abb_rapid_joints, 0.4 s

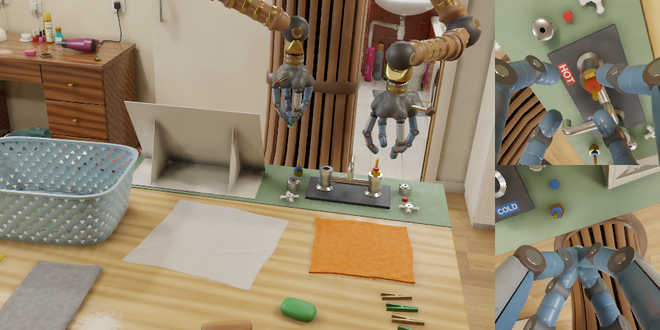R joints 13 78 -126 113 61 -63 -101, 422 46 194, 1 1 -100, -85 -53 -1, 1, tips 0 -10 179, 10 0 179, 0 10 179, -10 0 179. L joints -87 -41 70 113 38 -95 -127, 488 367 167, -1 0 -100, 89 45 0, 60, tips 0 40 179, 39 0 179, 0 -39 179, -40 0 179. Torso joints 619. Base. Camera 2168 461 899, -85 -27 -44, -32 95 2
T_ROB_R: MoveAbsJ [13.5,78.1,-126.2,113.5,61.0,-63.1,-101.1], vmax, fine, tool0;
T_ROB_R: g_MoveTo 0.7;
T_ROB_R: Set_thumb [0.0,-9.9,178.5];
T_ROB_R: Set_index [10.2,-0.2,178.8];
T_ROB_R: Set_middle [0.0,10.4,179.0];
T_ROB_R: Set_ring [-10.1,0.3,179.3];
T_ROB_L: MoveAbsJ [-87.0,-41.4,69.7,112.8,38.2,-94.9,-126.5], vmax, fine, tool0;
T_ROB_L: g_MoveTo 59.8;
T_ROB_L: Set_thumb [0.0,40.0,178.6];
T_ROB_L: Set_index [39.0,0.5,179.3];
T_ROB_L: Set_middle [-0.2,-39.4,179.0];
T_ROB_L: Set_ring [-40.0,0.0,179.2];
Set_torso [618.6];
Set_base [0.0,0.0,0.0];

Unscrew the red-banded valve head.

T_ROB_R: MoveAbsJ [26.7,80.9,-130.0,123.4,57.3,-63.5,-94.1], vmax, fine, tool0;
T_ROB_R: g_MoveTo 0.0;
T_ROB_R: Set_thumb [0.0,7.7,166.9];
T_ROB_R: Set_index [-16.5,0.6,160.1];
T_ROB_R: Set_middle [-0.8,-16.5,160.1];
T_ROB_R: Set_ring [17.8,0.2,160.3];
T_ROB_L: MoveAbsJ [-95.7,-48.9,67.6,111.7,44.1,-88.4,-150.3], vmax, fine, tool0;
T_ROB_L: Set_thumb [0.0,39.5,179.4];
T_ROB_L: Set_index [39.4,0.5,179.4];
T_ROB_L: Set_middle [-0.2,-39.5,179.0];
T_ROB_L: Set_ring [-40.1,0.0,179.2];
Set_base [-0.1,0.1,0.0];
